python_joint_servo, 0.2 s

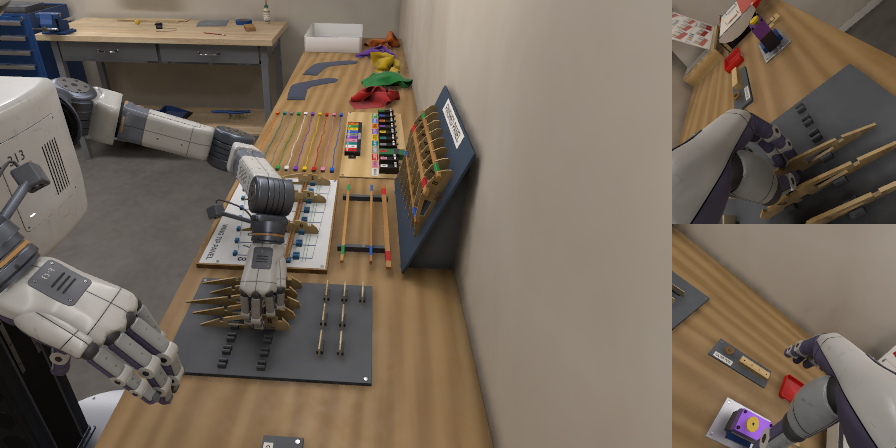R joints 79 88 -50 120 -96 84 -148, 450 -397 263, 0 -1 -100, 100 0 0, 96, tips 15 -12 123, 21 106 124, 4 106 125, -13 107 122, -28 104 102. L joints 66 20 -73 90 85 -62 -28, 507 -71 31, 0 -5 -100, 0 100 -5, 10, tips 15 -34 124, 24 -60 126, 6 -59 125, -10 -40 66, -21 -39 59. Torso joints 666. Base. Camera 691 -707 646, -6 84 -54, 100 7 1
right.servo_j([1.387, 1.527, -0.875, 2.101, -1.673, 1.473, -2.578])
right.gripper.move(0.096)
right.move_thumb(0.015, -0.012, 0.123)
right.move_index(0.021, 0.106, 0.124)
right.move_middle(0.004, 0.106, 0.125)
right.move_ring(-0.013, 0.107, 0.122)
right.move_little(-0.028, 0.104, 0.102)
left.servo_j([1.152, 0.351, -1.265, 1.573, 1.488, -1.085, -0.490])
left.gripper.move(0.010)
left.move_thumb(0.015, -0.034, 0.124)
left.move_index(0.024, -0.060, 0.126)
left.move_middle(0.006, -0.059, 0.125)
left.move_ring(-0.010, -0.040, 0.066)
left.move_little(-0.021, -0.039, 0.059)
torso.move(0.666)
base.move(0.000, 0.000, 0.000)

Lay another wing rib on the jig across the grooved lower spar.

left.gripper.move(0.003)
left.move_thumb(0.015, -0.039, 0.124)
left.move_index(0.024, -0.054, 0.126)
left.move_middle(0.006, -0.055, 0.125)
left.move_little(-0.021, -0.039, 0.060)
